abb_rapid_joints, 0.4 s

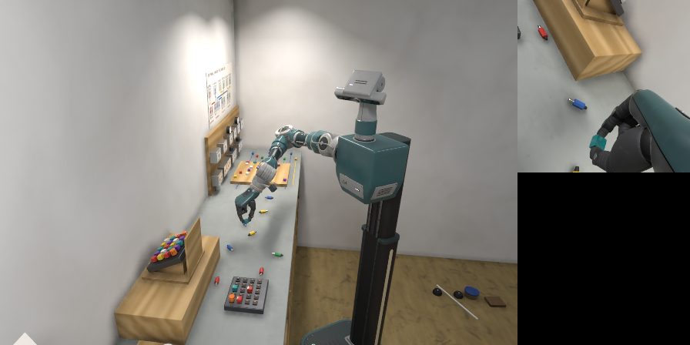R joints 16 82 -39 133 37 -57 61, 418 -267 103, 0 0 -100, 100 1 0, 5, tips 15 31 124, 16 59 125, 7 45 63, -10 42 56, -22 42 51. Torso joints 778. Base. Camera 907 940 866, -38 -84 -39, -91 42 0
MoveAbsJ [16.4,82.1,-38.8,132.9,36.7,-57.4,60.6], vmax, fine, tool0;
g_MoveTo 5.2;
Set_thumb [15.1,31.5,123.9];
Set_index [15.8,58.5,124.7];
Set_middle [6.6,44.7,62.9];
Set_ring [-10.5,42.4,56.3];
Set_little [-21.9,41.6,51.4];
Set_torso [777.5];
Set_base [0.0,0.0,0.0];

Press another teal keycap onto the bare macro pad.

MoveAbsJ [28.2,60.3,-42.9,128.1,38.1,-69.3,42.6], vmax, fine, tool0;
g_MoveTo 0.0;
Set_thumb [17.3,46.8,119.3];
Set_index [18.1,43.9,119.0];
Set_middle [6.5,44.1,63.5];
Set_ring [-10.2,42.2,56.3];
Set_little [-21.4,41.1,51.7];
Set_base [-0.1,-0.1,0.0];
